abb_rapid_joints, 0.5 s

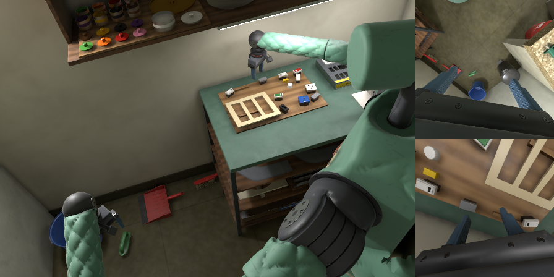R joints 42 53 -44 73 64 -85 7, 826 -608 932, 1 0 -100, -4 100 0, 62. L joints 28 68 -30 113 72 -97 32, 649 500 1093, 0 0 -100, 0 100 0, 110. Torso joints 886. Base. Camera 16 539 2076, 49 -43 -76, -76 -64 -12
T_ROB_R: MoveAbsJ [41.9,53.3,-44.2,73.4,63.5,-85.1,7.5], vmax, fine, tool0;
T_ROB_R: g_MoveTo 61.7;
T_ROB_L: MoveAbsJ [28.0,68.0,-30.2,112.9,71.9,-96.9,32.5], vmax, fine, tool0;
T_ROB_L: g_MoveTo 110.0;
Set_torso [885.5];
Set_base [0.0,0.0,0.0];

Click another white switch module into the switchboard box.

T_ROB_R: MoveAbsJ [48.2,42.6,-47.1,67.8,58.5,-88.0,22.6], vmax, fine, tool0;
T_ROB_L: MoveAbsJ [28.0,68.2,-30.1,113.0,72.0,-96.8,32.5], vmax, fine, tool0;
